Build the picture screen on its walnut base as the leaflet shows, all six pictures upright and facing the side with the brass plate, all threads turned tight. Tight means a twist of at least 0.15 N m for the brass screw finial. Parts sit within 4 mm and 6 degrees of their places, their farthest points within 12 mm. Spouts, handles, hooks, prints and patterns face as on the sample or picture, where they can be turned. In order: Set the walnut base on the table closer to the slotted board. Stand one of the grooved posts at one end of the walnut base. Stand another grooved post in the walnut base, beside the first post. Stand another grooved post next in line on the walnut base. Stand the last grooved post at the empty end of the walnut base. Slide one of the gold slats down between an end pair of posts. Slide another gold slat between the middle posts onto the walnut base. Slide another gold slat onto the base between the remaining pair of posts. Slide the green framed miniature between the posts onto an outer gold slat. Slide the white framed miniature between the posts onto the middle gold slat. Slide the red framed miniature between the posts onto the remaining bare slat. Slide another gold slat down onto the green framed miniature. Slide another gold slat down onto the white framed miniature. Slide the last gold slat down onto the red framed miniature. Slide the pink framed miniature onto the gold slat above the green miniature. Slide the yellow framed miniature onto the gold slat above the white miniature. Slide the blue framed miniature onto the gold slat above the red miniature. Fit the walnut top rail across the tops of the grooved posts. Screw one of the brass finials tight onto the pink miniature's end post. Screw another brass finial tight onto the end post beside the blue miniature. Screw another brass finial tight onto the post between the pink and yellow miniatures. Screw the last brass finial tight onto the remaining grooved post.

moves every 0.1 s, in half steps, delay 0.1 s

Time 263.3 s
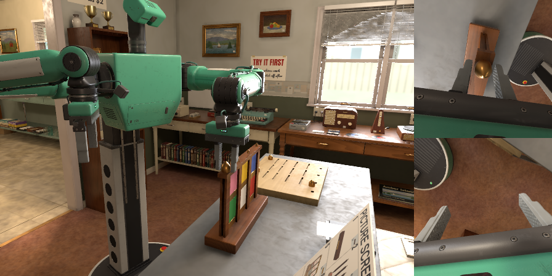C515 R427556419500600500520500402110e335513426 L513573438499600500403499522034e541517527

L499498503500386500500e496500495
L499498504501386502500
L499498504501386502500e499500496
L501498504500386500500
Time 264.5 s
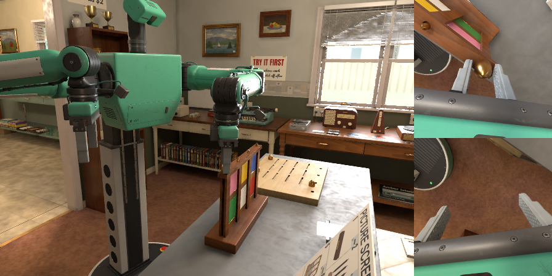C515 R427556419500600500520500402110e335513426 L512573438500600500503500400034e541517527

hold
L499498504
L499498504
L499498504500504500500
L499498504500526500500e496496495
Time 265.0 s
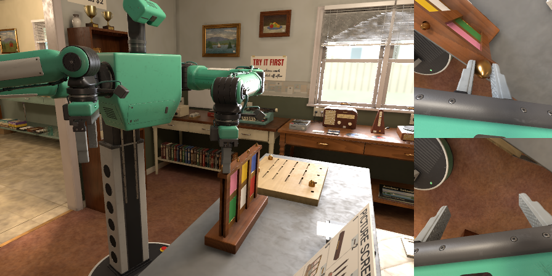C515 R427556419500600500520500402110e335513426 L512573438500600500503500400025e541517527

L499498504500550500500
L501498504500578500500
L501498504500598500500
L501498504500606500500e496502495
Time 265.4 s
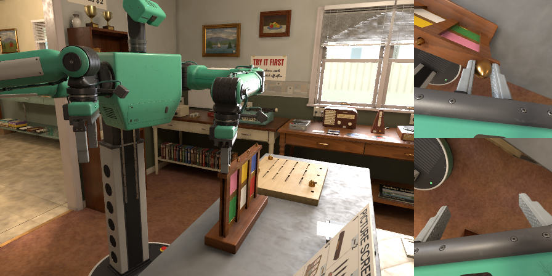C515 R427556419500600500520500402110e335512426 L512573438500600500470500405025e541517527

L499498504500608500500
L499498503500610500500
L499498503500610500500e494502494
L499498504500610500500
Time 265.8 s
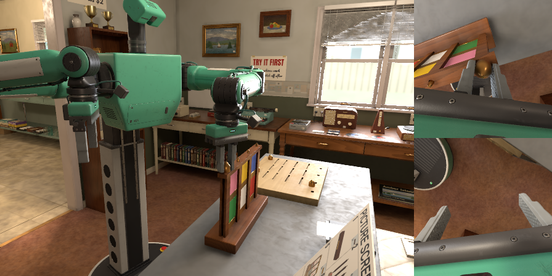C515 R427556419500600500520500402110e335513426 L513573438500600500407500463025e541517527

L499498504500608500500e497500497
L499498504500608500500
L499498504500608500500
L499498504500610500500e496500495
